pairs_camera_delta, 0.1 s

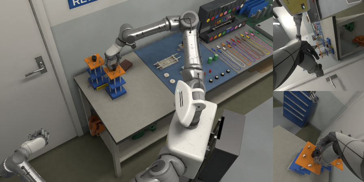R -139 -156 1546, 0 63 78, -86 39 -32, 24, tips 15 31 134, 26 71 135, 7 70 135, -11 46 60. L -483 204 1245, -30 -48 82, -95 25 -20, 8, tips 17 -33 122, 18 -69 124, 7 -46 80, -11 -43 71. Base. Camera 1362, 1 -63 -78

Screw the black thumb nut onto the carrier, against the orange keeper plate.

R: position x=+1 y=+0 z=+1 rotation rx=+0.0 ry=+13.1 rz=+16.9 grip=-15 thumb thumb_x=-3 thumb_y=+9 thumb_z=-3 index index_x=-1 index_y=-6 index_z=-1 middle middle_x=+0 middle_y=-3 middle_z=-1 ring ring_x=+0 ring_y=-1 ring_z=+0 | L: position x=+0 y=+0 z=+0 grip=-1 thumb thumb_x=+0 thumb_y=+0 thumb_z=+0 index index_x=+0 index_y=+0 index_z=+0 middle middle_x=+0 middle_y=+0 middle_z=+0 ring ring_x=+0 ring_y=+0 ring_z=+0 | base forward=+0 left=+0 turn_left=+0.0
